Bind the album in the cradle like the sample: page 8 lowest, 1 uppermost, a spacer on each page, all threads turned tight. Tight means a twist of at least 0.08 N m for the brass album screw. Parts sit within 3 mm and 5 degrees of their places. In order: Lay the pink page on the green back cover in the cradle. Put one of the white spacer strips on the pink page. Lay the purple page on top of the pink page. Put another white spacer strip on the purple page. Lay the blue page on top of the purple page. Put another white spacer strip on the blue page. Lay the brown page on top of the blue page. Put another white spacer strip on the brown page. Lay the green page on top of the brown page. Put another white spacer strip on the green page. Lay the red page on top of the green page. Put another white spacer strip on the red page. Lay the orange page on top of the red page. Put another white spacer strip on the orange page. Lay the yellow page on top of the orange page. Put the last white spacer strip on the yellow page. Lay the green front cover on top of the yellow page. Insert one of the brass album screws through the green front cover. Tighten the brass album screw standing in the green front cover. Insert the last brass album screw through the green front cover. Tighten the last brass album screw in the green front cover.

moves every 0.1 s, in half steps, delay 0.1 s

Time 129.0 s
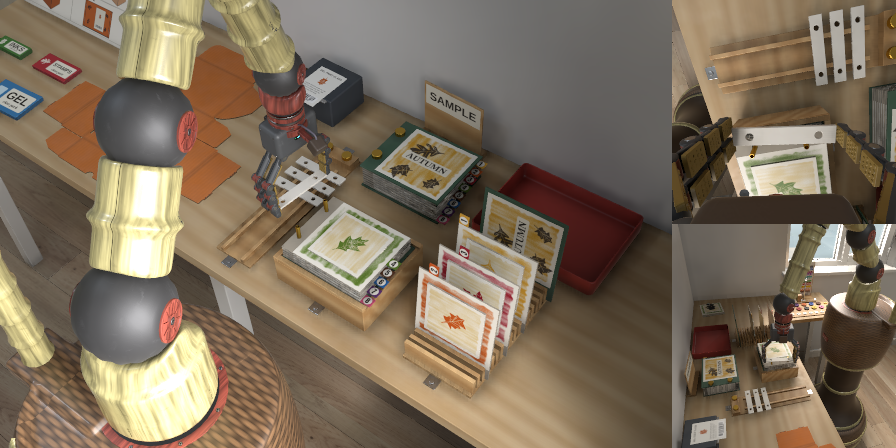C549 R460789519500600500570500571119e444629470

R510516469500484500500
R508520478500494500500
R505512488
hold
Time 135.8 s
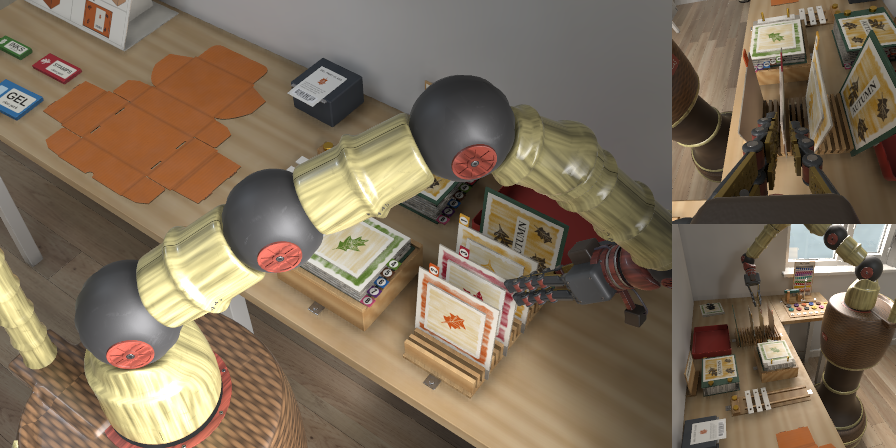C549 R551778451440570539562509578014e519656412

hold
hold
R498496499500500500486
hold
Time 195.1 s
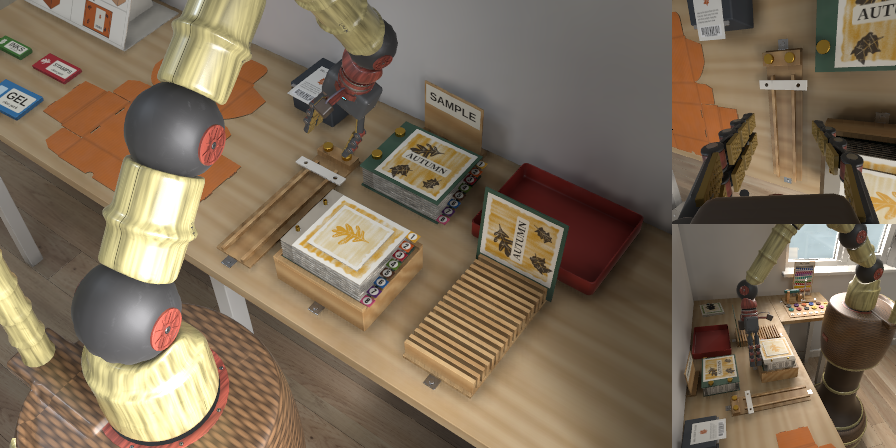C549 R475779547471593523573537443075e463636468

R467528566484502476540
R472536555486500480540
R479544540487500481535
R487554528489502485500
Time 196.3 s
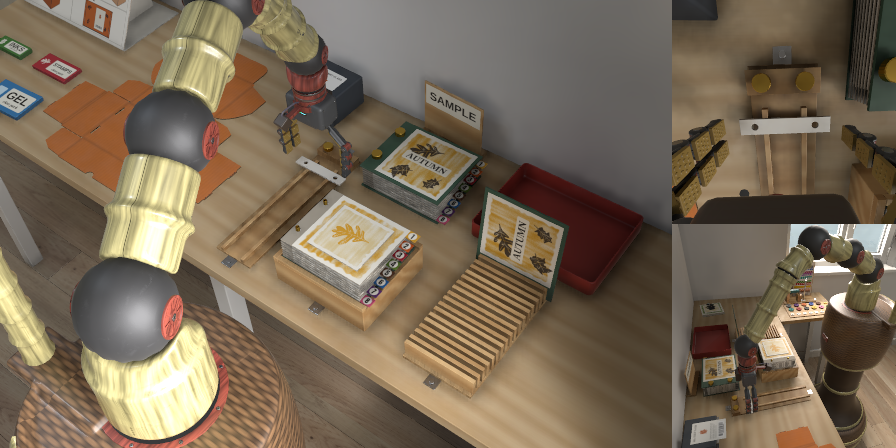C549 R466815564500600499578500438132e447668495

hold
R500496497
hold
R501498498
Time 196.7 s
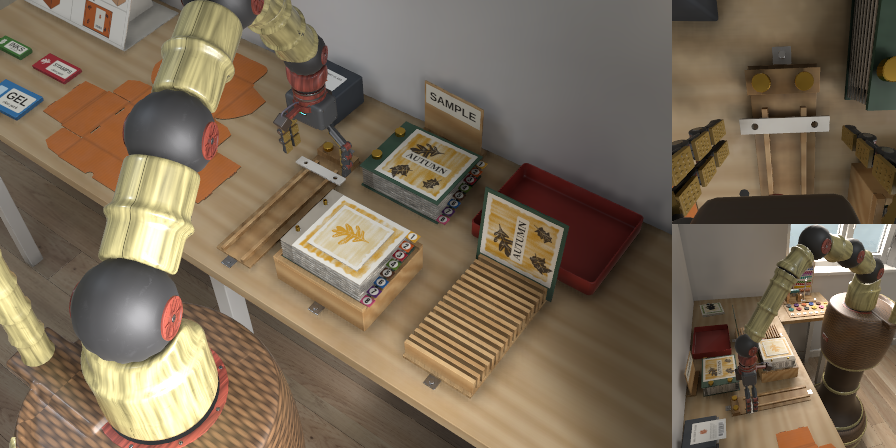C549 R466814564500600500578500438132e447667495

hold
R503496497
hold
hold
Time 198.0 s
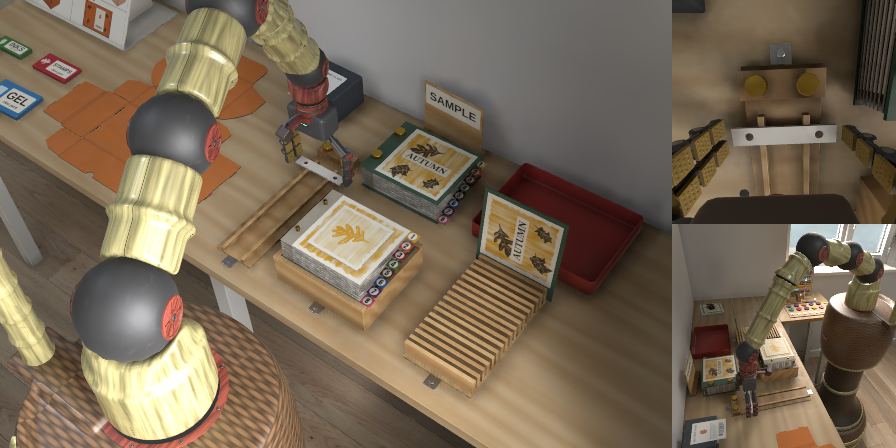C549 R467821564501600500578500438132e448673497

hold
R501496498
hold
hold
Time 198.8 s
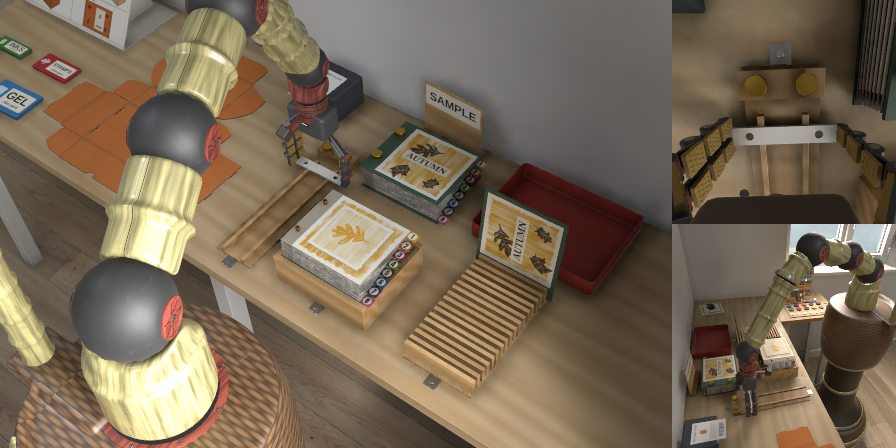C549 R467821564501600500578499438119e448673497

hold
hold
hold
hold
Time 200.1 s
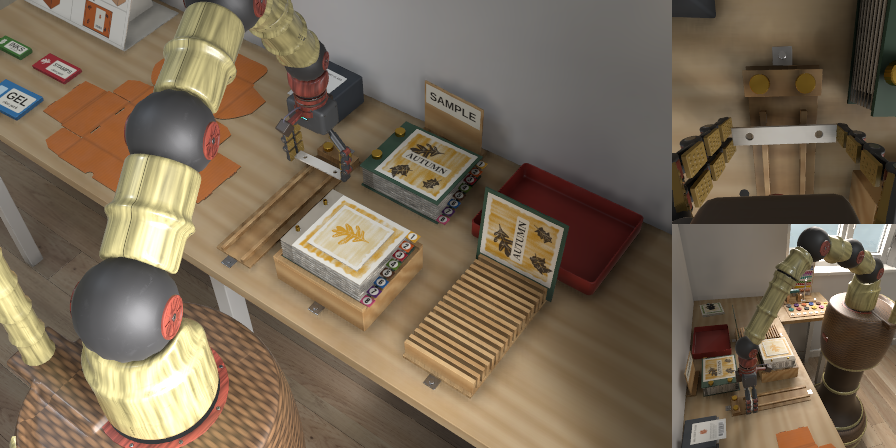C549 R467816563500600501581500441119e448669496

R498444480500466500500
R498444480500462500500
R500444479498462499500
R500446476497462500500
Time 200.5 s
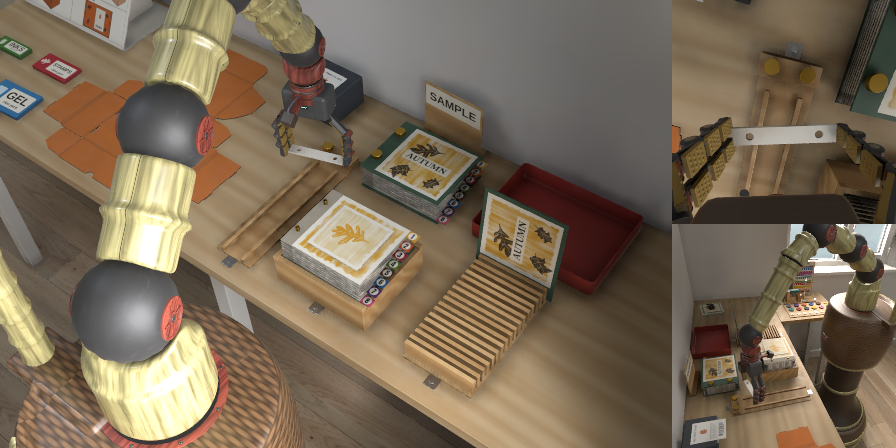C549 R466804560500600501594500465119e447659491

R499450473497462500500
R498454469500462500500
R497460466500462500500
R497464463500462500500
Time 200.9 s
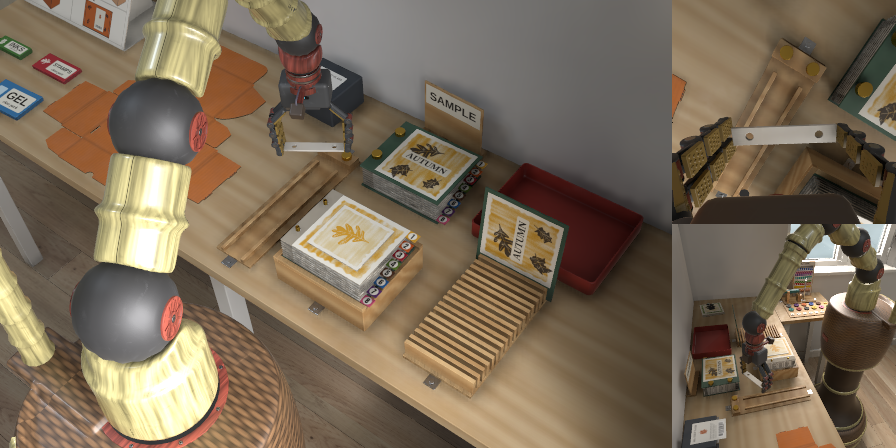C549 R466795554500600501600500493119e446649486

R497472461498464499500
R498476456497464500500
R496484449497462500500
R496488446500462500500
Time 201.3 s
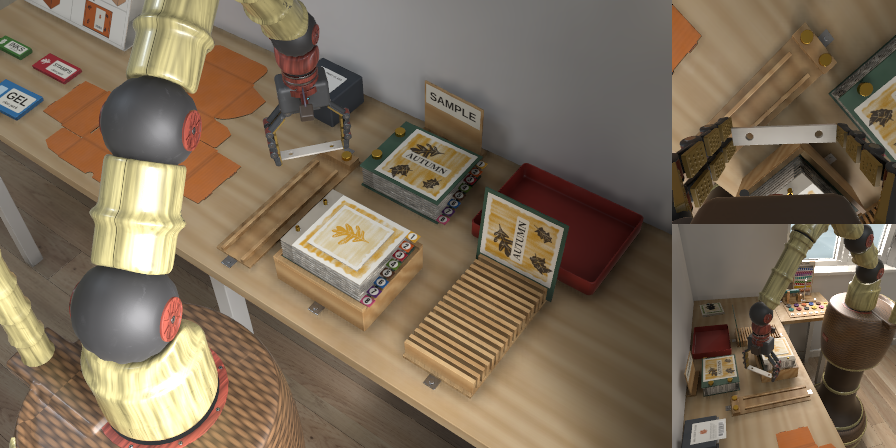C549 R465789545500600500598500522119e445641480

R496492444500462500500
R497494442500462500500
R497498442499462502500
R495498441497464500500
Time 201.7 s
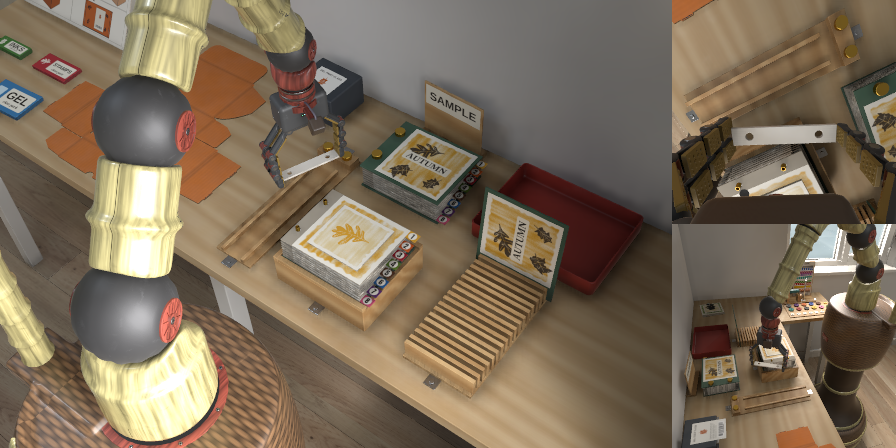C549 R464789533500600501587499550119e445635475

R495496441498464499500
R495498441500464500500
R496500444500466500500
R498504451500472500500
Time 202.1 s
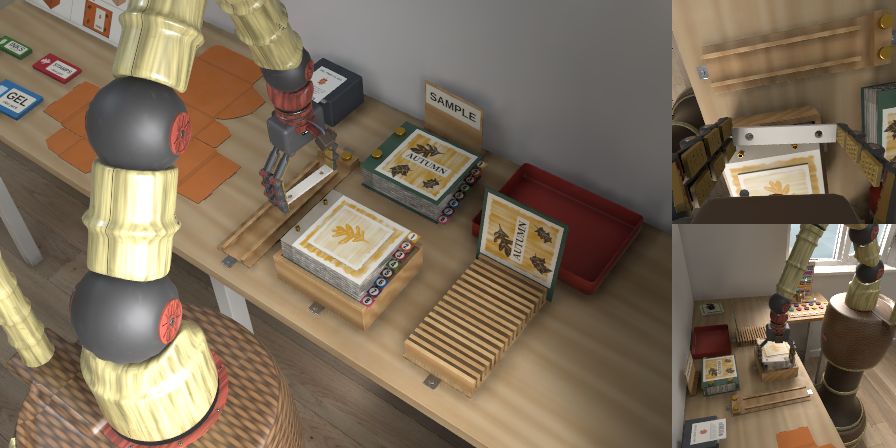C549 R463789521500600501570499572119e445631470

R497514458500484500500
R499520467499494502500
R498514480
hold
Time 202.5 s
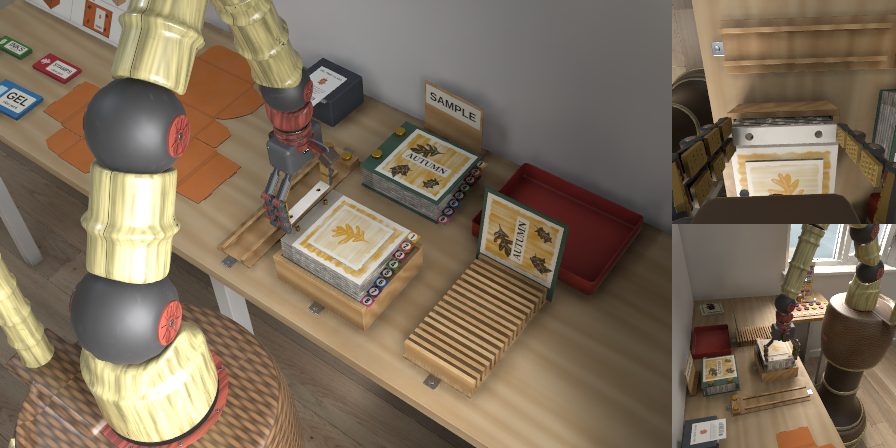C549 R462793513500600500562500579119e446630468

hold
hold
R512500489
R520506483501502498500
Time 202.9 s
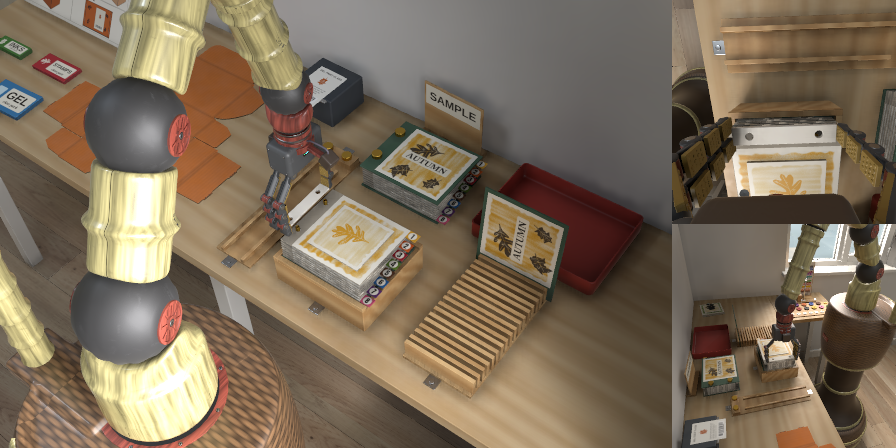C549 R462793513500600500562500579119e447630468

R516508487
R505506494
R501508498
R500510497
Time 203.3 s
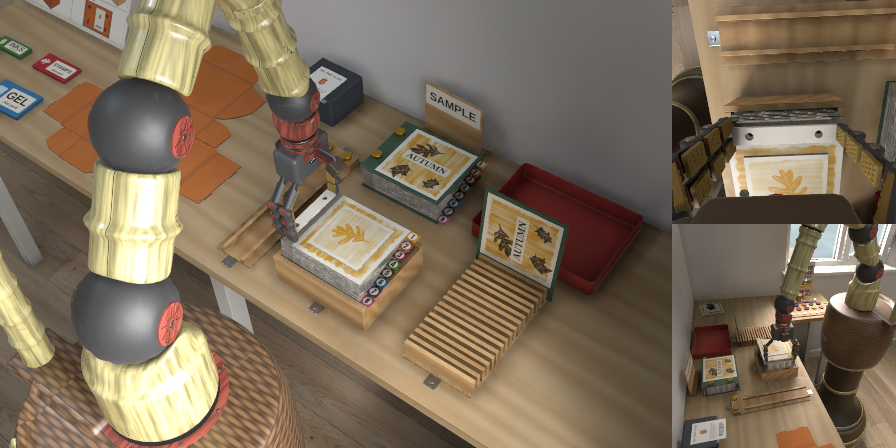C549 R465795511500600500562500578119e449632468

hold
hold
R500498497
R500498497500500500500
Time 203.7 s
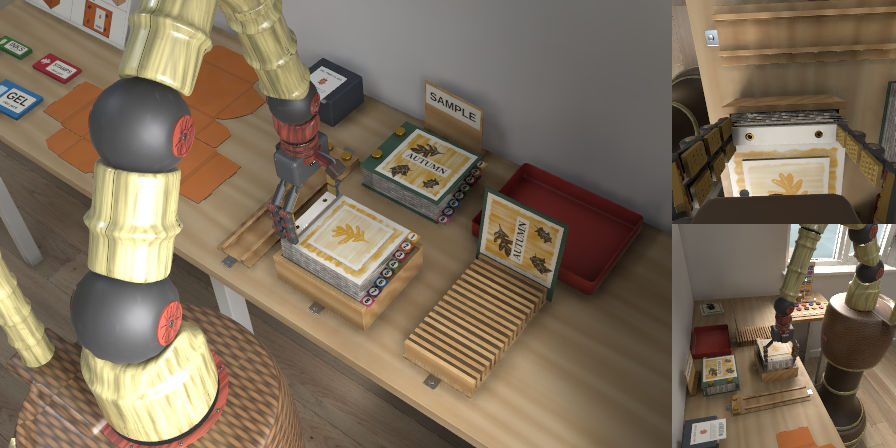C549 R465797511500600500562500578119e449633469

hold
R500498497500500500510
R500498497500500500509
hold
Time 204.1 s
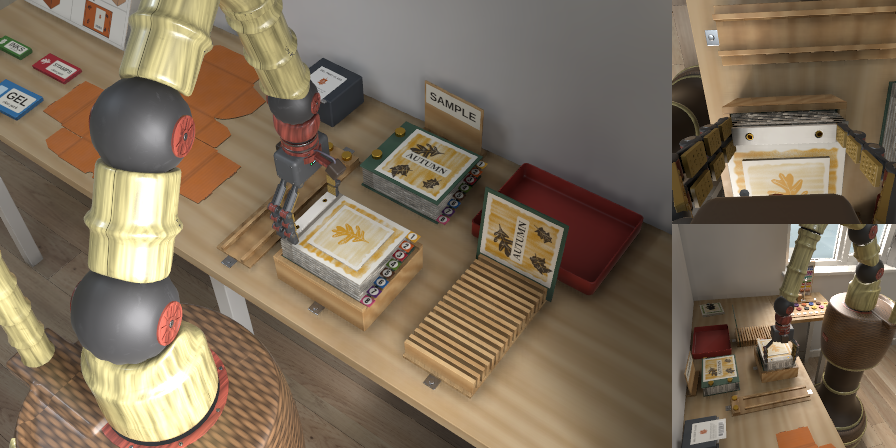C549 R465797511500600500562500578119e449633470

hold
hold
hold
hold
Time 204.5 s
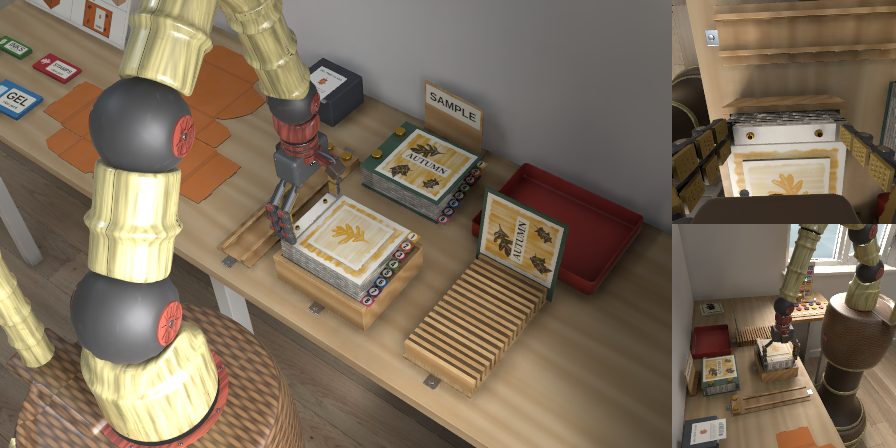C549 R465797511500600500562500578128e449633470

hold
R510454495
R522414493500500500460
R546402489500500500460
R570418483499500502460
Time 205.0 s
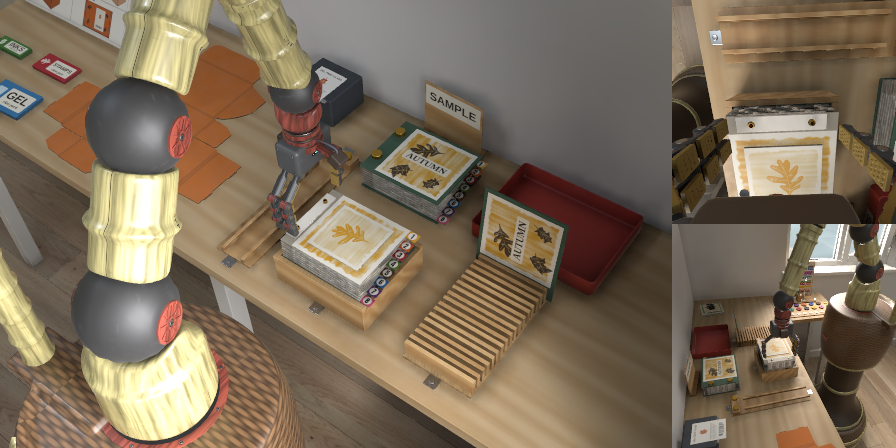C549 R467788511500600500562500578125e448627464

R582426484497500503460
R587432485496500502460
R588440483497500500460
R588448481497500500460
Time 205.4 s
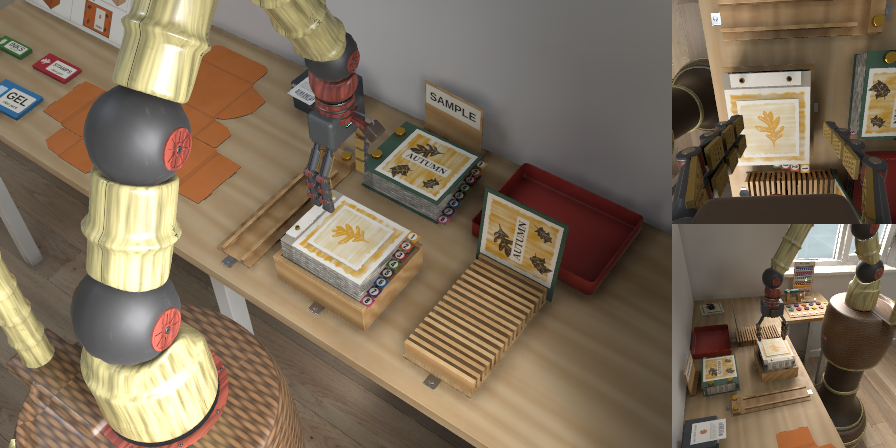C549 R483772507498600499562502578092e453620453

R592458479497500500460
R599468480497502500460
R606478478497502500460
R607486476497500500460
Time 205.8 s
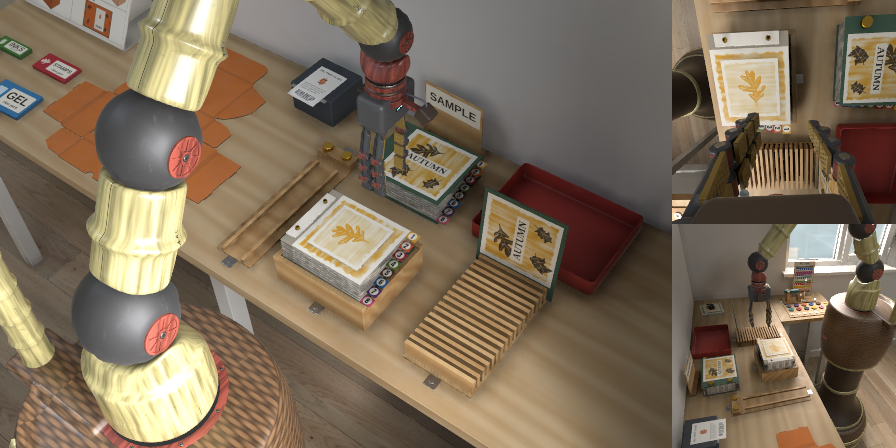C549 R503763504497600498562504578056e461619447

R607490476497500500467
R606492478497500500500
R606494478
R606496478498500499500
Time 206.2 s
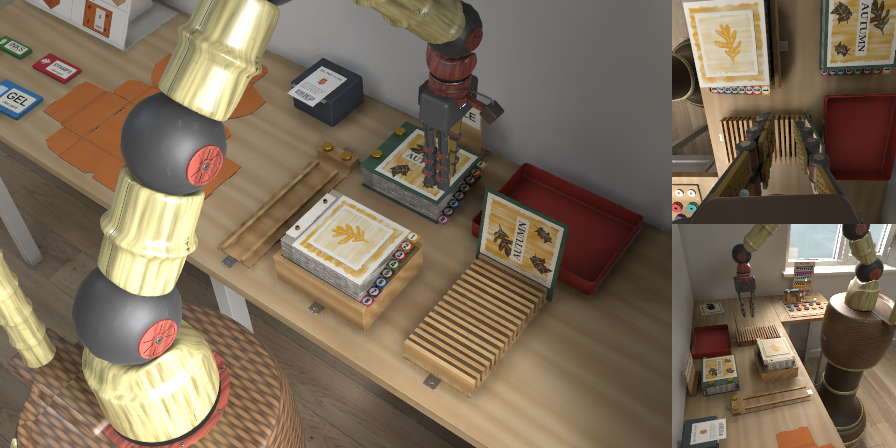C549 R527761499495600496562506578020e473624446

R603500478497500500500
R596506480
R581522482498500499500
R561532487498500499500
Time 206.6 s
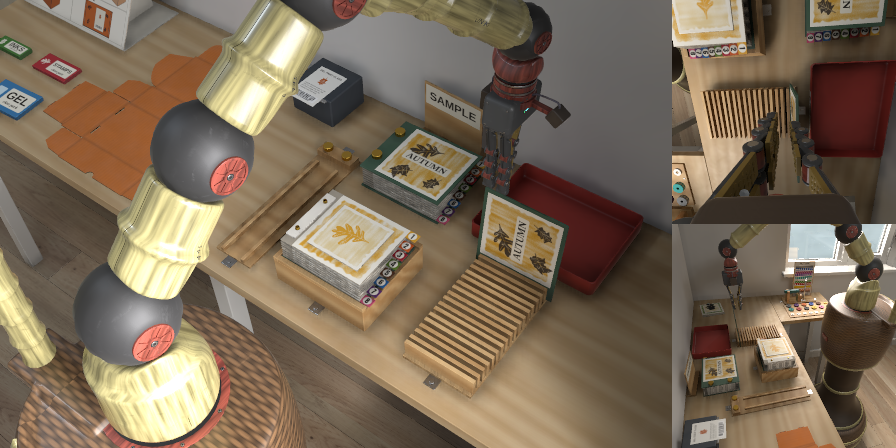C549 R550762495494600494562508578014e486633446

R531522492
R507504498
R494494500
hold
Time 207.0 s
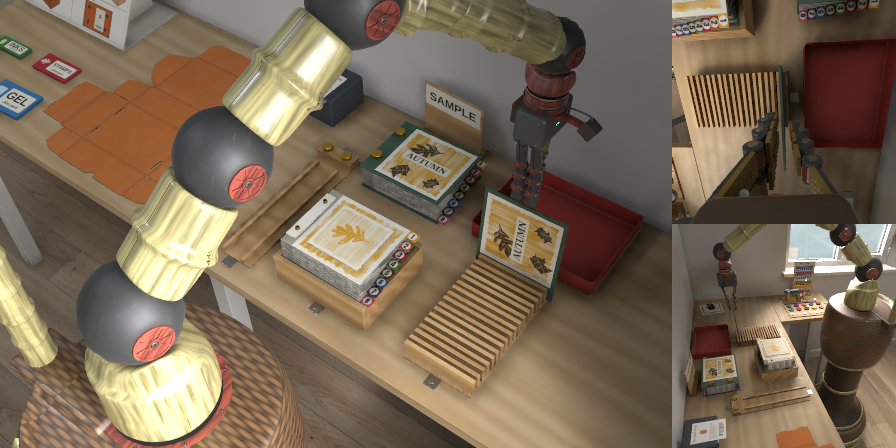C549 R559767493494600493562509578014e492639446

hold
hold
R499498502
R496498502
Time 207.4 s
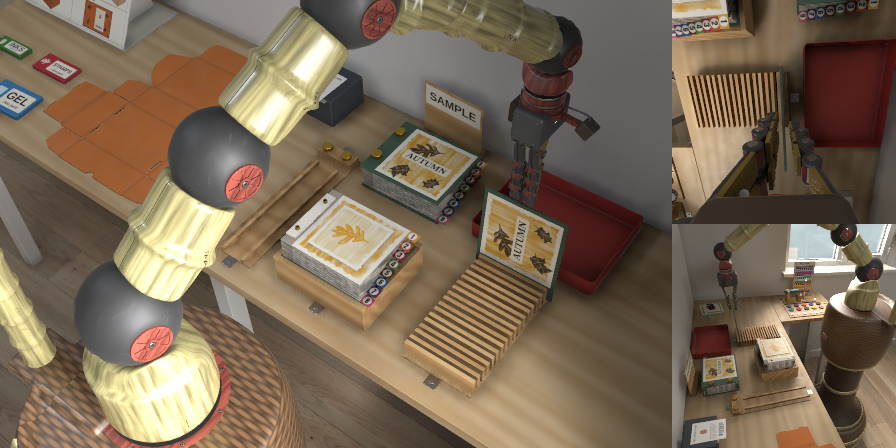C549 R558767493494600494562509578014e492639446

hold
hold
R497496500
hold
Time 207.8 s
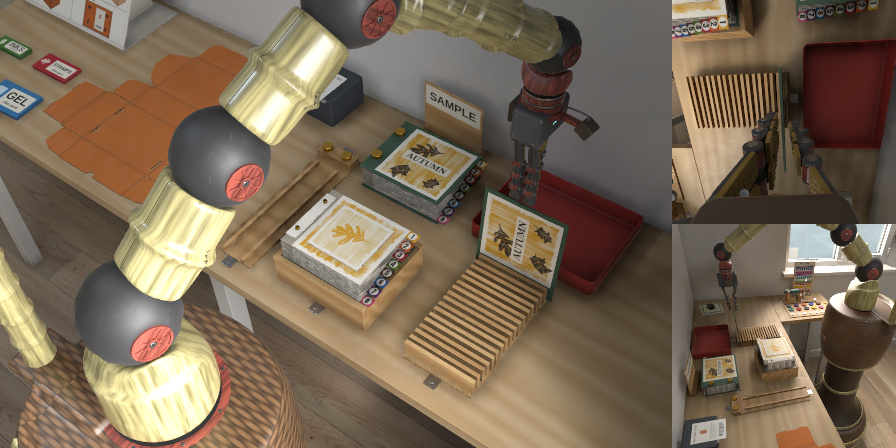C549 R558767493495600494562508578014e491639447

R498506496
R499526492500498500500
R499542489499498502500
R498550490
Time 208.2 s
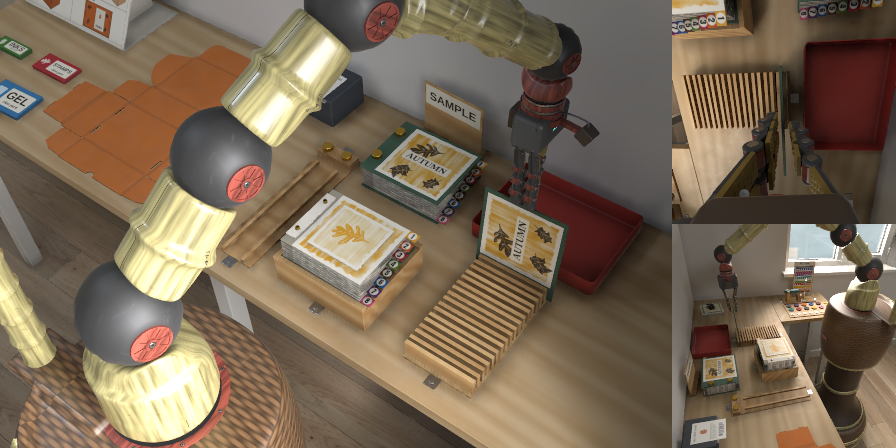C549 R558771493494600493561509578014e492640447

R497540495
R495518496
hold
R496494499
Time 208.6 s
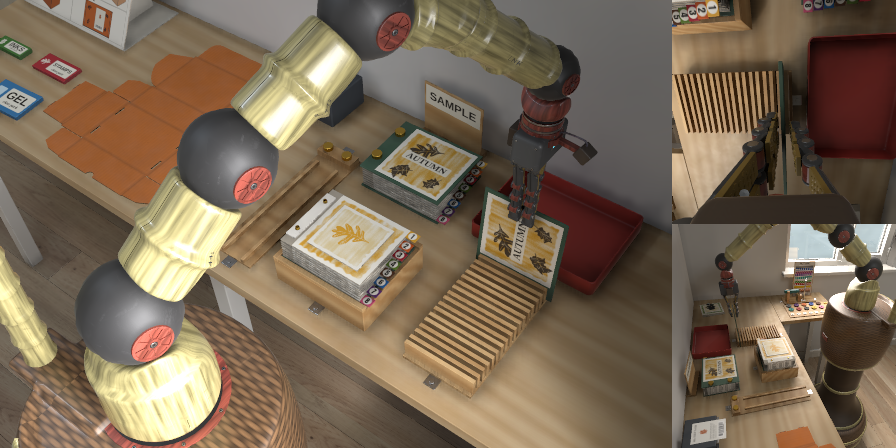C549 R558779492494600493561510578014e495645448

R496496499501500498486
hold
hold
hold
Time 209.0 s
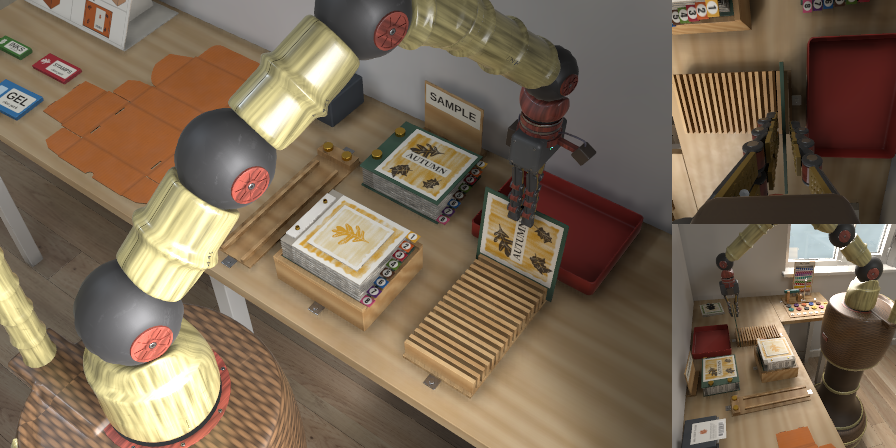C549 R558778492494600493562509578014e495644448

hold
hold
hold
hold
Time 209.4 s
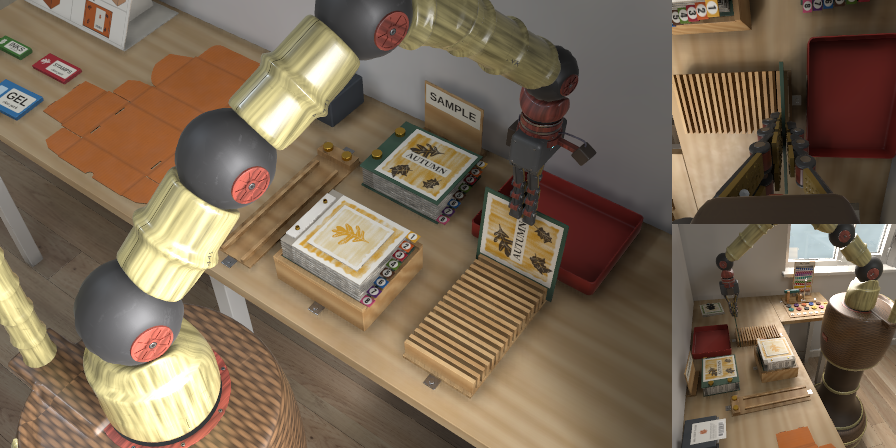C549 R558778492494600493562509578004e495644448

hold
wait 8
R496494499
hold
hold
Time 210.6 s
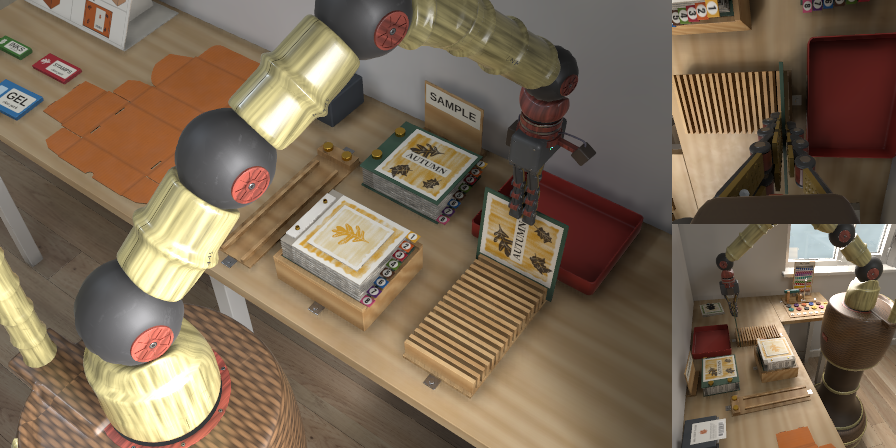C549 R558778491494600493562509578003e495644448

hold
R499476502
R497454503500500503500
R495430509506500508500
R492416512511502515500
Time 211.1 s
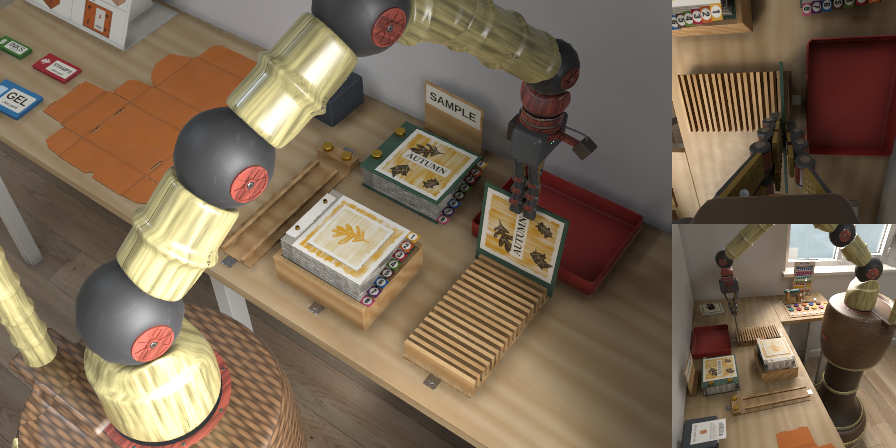C549 R558774492494600494562509578003e494642447

R490404515514502520500
R488404516516502521500
R485418514511506520500
R481440507506508521500
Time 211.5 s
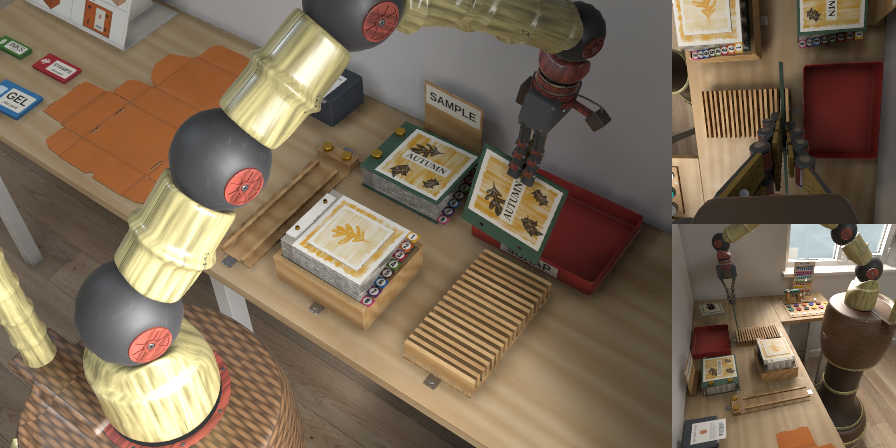C549 R556755495481598504561509578003e492637442

R470464501503514524500
R463478497499518528500
R458490493495520530500
R458498490492522528500
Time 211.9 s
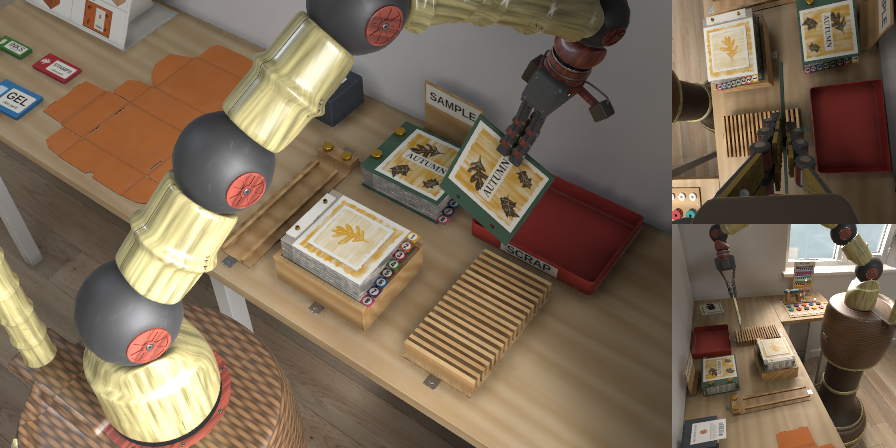C549 R551746496465593509567518572003e494637440

R459502489493522526500
R461502490493520526500
R462502492495518525500
R464506493493516523500
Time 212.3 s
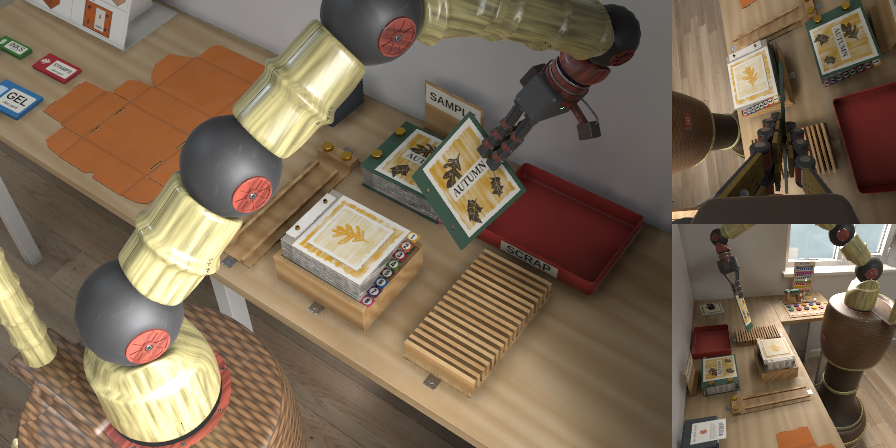C549 R543747494448585511572536560003e497640440

R464508493493518523500
R464512493493518523500
R462514492493520526500
R461516490493520526500
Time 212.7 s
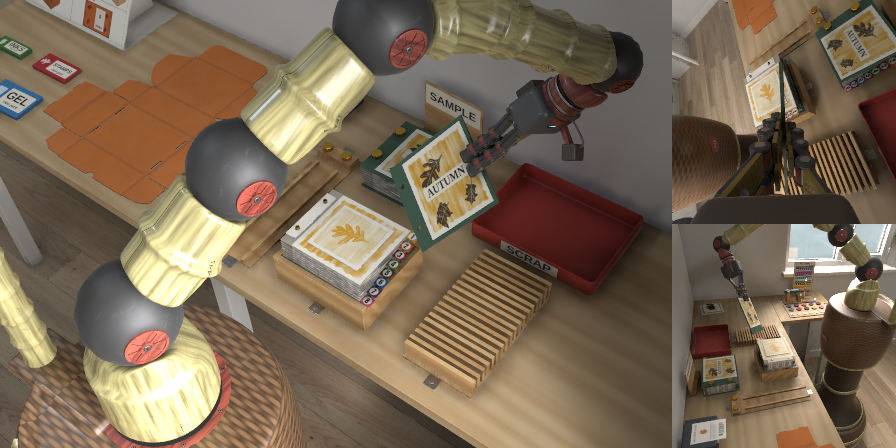C549 R536749493436575515571551548003e500643439

R460520492493520526500
R458524490492520528500
R458528490494522529500
R457530492494522529500
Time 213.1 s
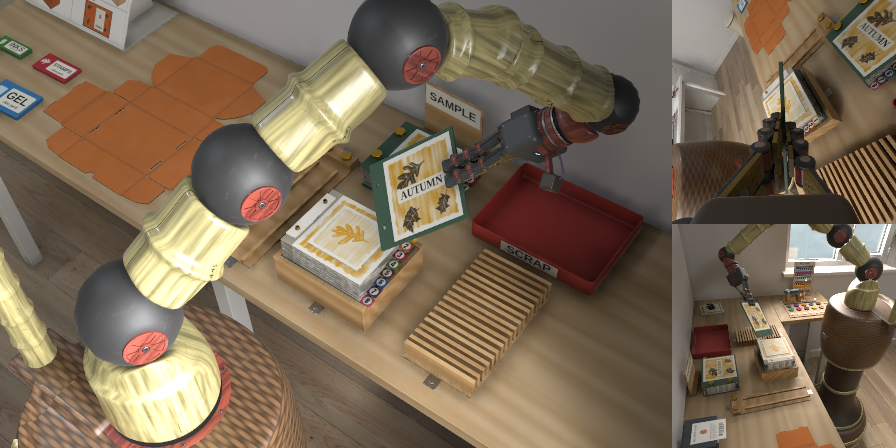C549 R528754491425562522566567534003e504648438

R455532491492522530500
R455534491491522529500
R455538491491524529500
R457538492494524529500
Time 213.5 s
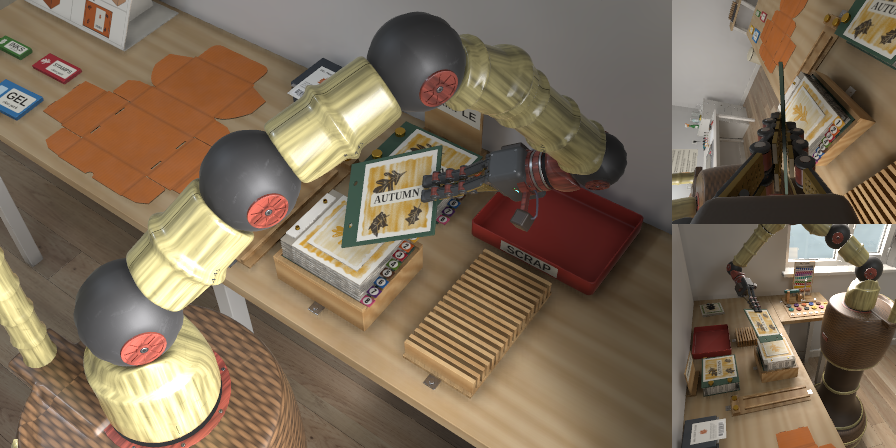C549 R519762490417546533554582520003e509655436

R458538490494522529500
R461536490492520528500
R460536492493520526500
R461536493493520526500
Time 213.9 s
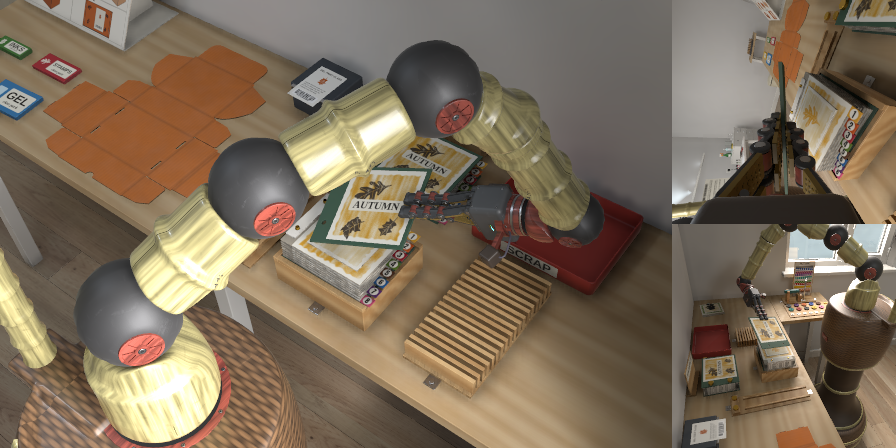C549 R510771488416530545537593507003e514664434

R461534493493520526500
R462536492493520526500
R464536493493520523500
R468536494493516520500
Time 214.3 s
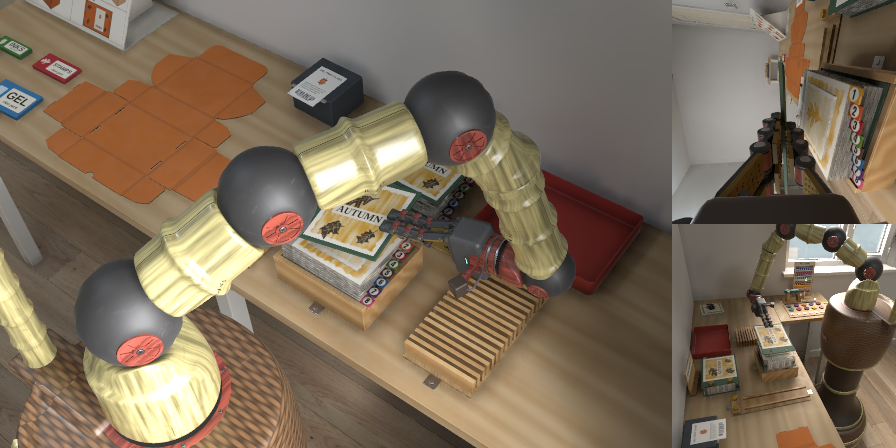C549 R503779487419516556518598498003e518673432

R480534496495510512500
R490532497499504504500
R496516499
R497502500500500500500
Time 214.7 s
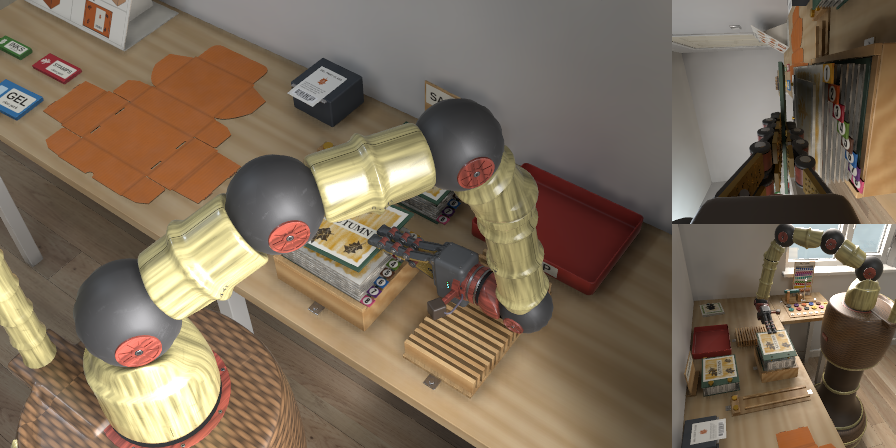C549 R499788486423510562507600494003e521682431

R497496500
hold
hold
R497500500
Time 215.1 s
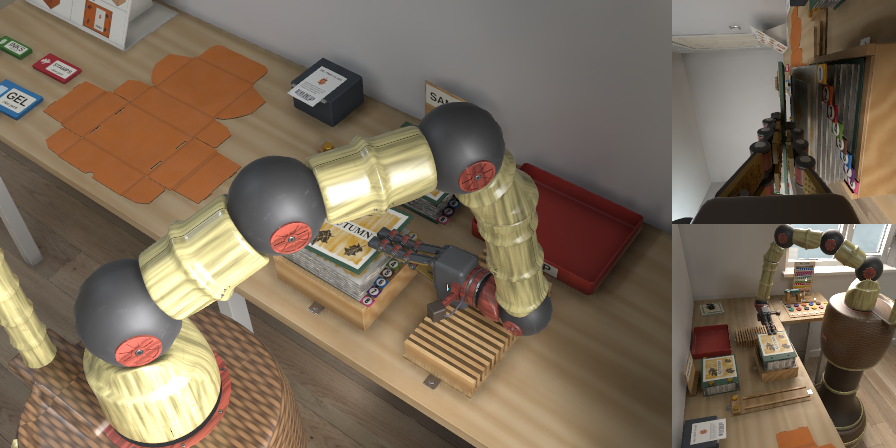C549 R499788486423510562508600494003e521683431

R496504499
R496506499
R497506500
R497506500
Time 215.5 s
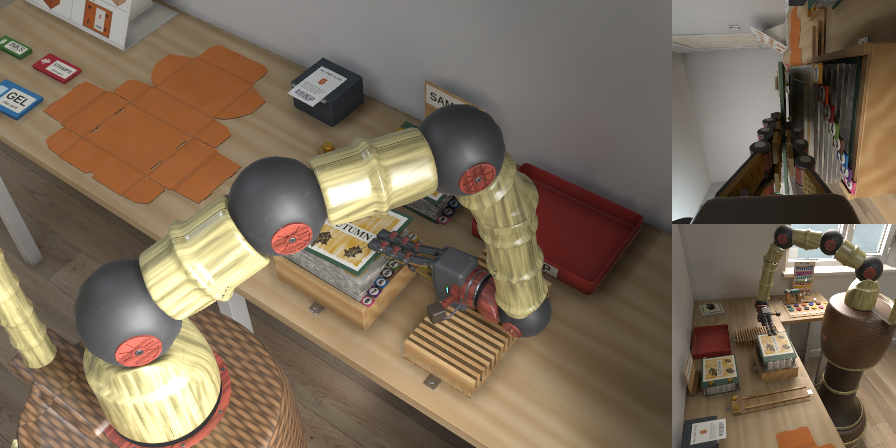C549 R498790486422510562507600494003e521684432

R496506499
hold
R497500500
hold
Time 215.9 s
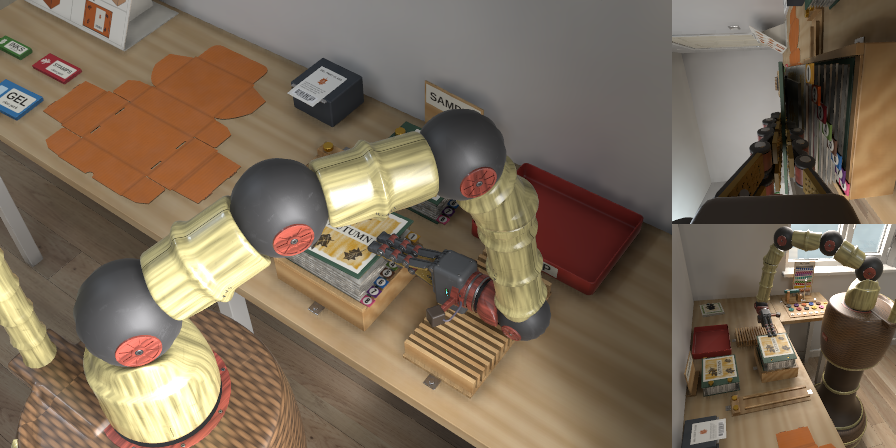C549 R498791486423509563507600494003e521686432

hold
hold
hold
hold
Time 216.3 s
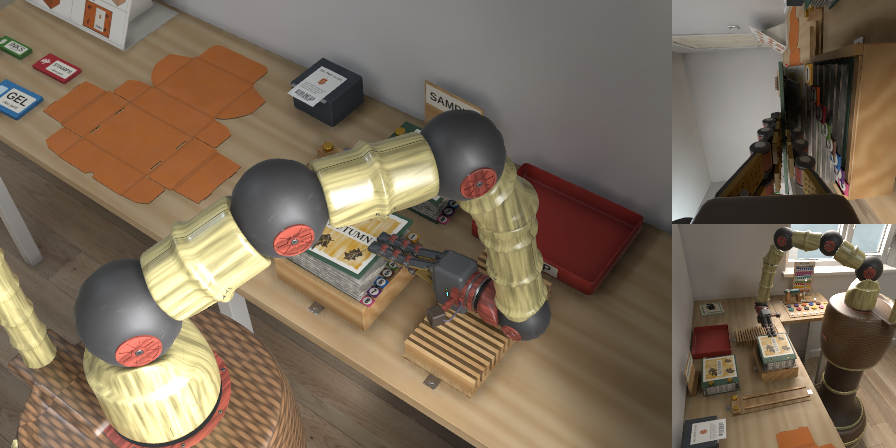C549 R498792486422509562507600494003e521686432

hold
hold
R497496500500500500510
R497496500500500500505
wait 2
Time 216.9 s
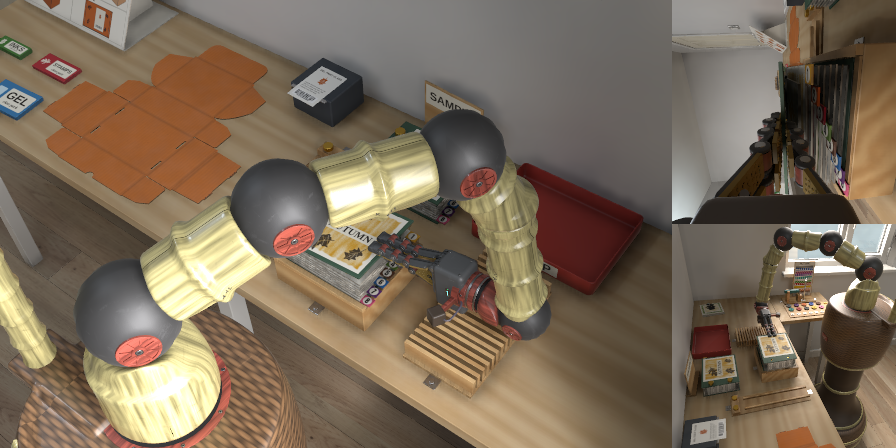C549 R498792486422509562507600494003e521686432

hold
hold
hold
hold
R508498491
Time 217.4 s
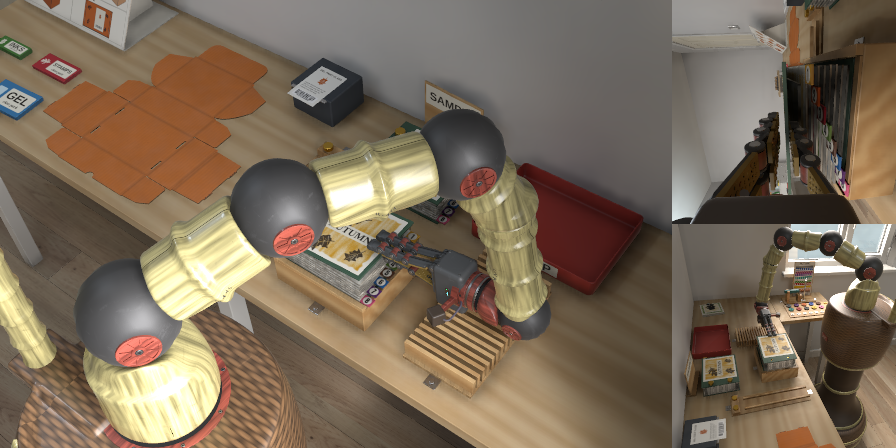C549 R498791486422509562507600494011e521686432

R518498482
R528496474
R532494472
R536494470
